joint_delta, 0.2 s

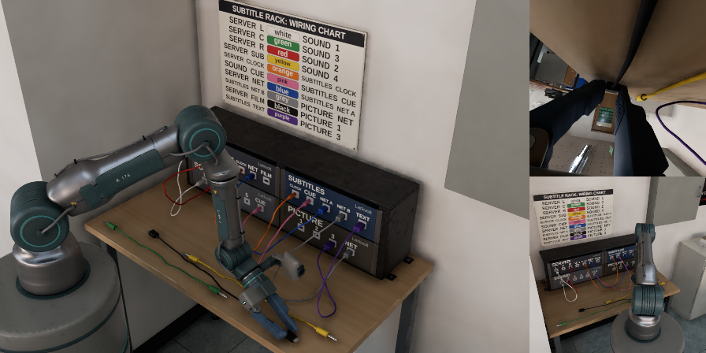R joints 44 63 112 66 -56 1, 298 -512 19, -24 -81 -54, 94 -34 9, 20. Torso joints 232. Base. Camera -738 -980 1170, 76 40 -52, 46 -89 -1

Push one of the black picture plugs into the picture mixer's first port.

R500501498498503501492
